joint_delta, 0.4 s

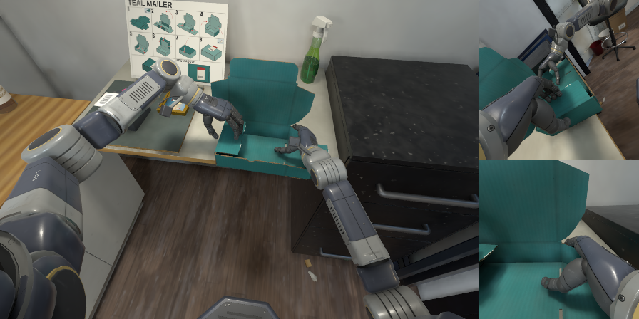R joints 28 25 -51 83 6 -34 59, 633 -68 919, 42 56 -72, 90 -34 27, 65, tips 28 8 124, 21 89 125, 4 87 125, -12 83 122, -27 87 110. L joints 29 73 -75 45 118 -81 -85, 586 121 971, -1 -23 -97, 5 97 -23, 52, tips 15 -14 124, 21 -80 125, 4 -81 125, -12 -80 121, -28 -82 109. Torso joints 620. Base. Head 8 52. Camera 106 11 1475, 61 9 -79, 14 -99 0

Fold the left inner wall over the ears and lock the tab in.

R497498500488488507499502t487498500i500499500m500500500l499503499 L474515471503454511523474t501489499i500507500m500506499r500504500l500504500 B500500500 E500500
